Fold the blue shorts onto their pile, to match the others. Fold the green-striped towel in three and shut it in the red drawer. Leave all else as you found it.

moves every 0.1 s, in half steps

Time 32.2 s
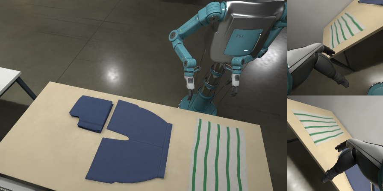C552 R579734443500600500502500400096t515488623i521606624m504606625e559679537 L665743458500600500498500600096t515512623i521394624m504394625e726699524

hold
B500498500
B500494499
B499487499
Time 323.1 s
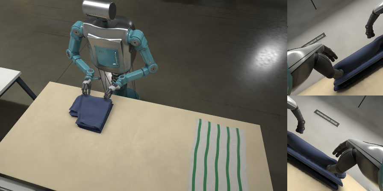C552 R379761459506553415489416447043t515518624i521576626m504576625e328741564 L421761449456553428516584552043t515482624i521424625m504424625e513744524

R507500531 L507500531
R508498533 L508498533
R508496533 L508496533
R510492533 L510492533
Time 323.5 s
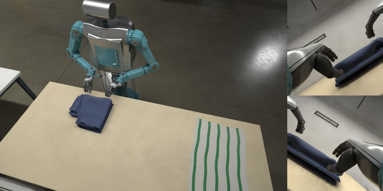C552 R381760467506553415489416447043t515518624i521576626m504576625e328740568 L423760457456553428516584552043t515482624i521424625m504424625e516743528

R509490531 L507490531
R505494520 L505494520
hold
hold
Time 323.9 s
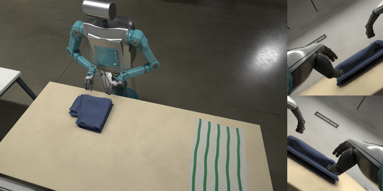C552 R382759471506553415489416447043t515518624i521576626m504576625e328739571 L424759460456553428516584552043t515482624i521424625m504424625e517742530

hold
hold
Lt516492501i501489500m500496502
Lt540474494i502469496m500476503
Lt551453478i505445482m500451497
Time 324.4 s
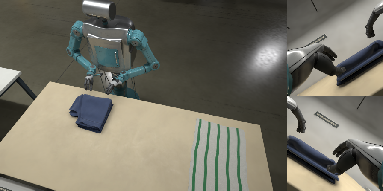C552 R382759471506553415489416447043t515518624i521576626m504576625e328739571 L424759460456553428516584552044t525478625i521418626m504421626e517742530

Lt536439461i505449476m500437482
Lt501437455i503467478m500454479
Lt485458469i501487487m500474481
Lt487481487i501494493m500489489
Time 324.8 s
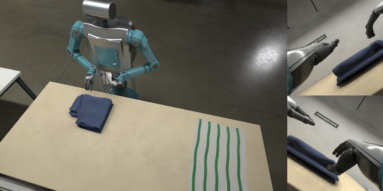C552 R382759471506553415489416447043t515518624i521576626m504576625e328739571 L424759460456553428516584552031t564402577i526360600m504353608e517742530

Lt492494496m500494494
Lt497498500
Rt515506500i501510500m500504502
Rt541527493i502532496m500524503 Lt499500500
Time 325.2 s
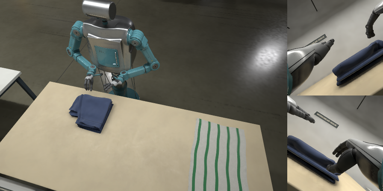C552 R382759471506553415489416447043t519519625i521578626m504577626e328739571 L424759460456553428516584552030t556396575i527357597m504347602e517742530

Rt551549477i504555481m500549497
Rt536563461i504551475m500562481
Rt500563455i503533478m500546479
Rt487540471m500527481
